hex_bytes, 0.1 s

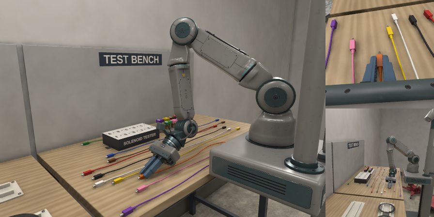R -63 362 689, -66 55 -50, -61 -1 79, 11. Base. Camera 377, 0 20 98, 100 1 0

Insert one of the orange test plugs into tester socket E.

85F80C78C8077BB7D3FEF800800800
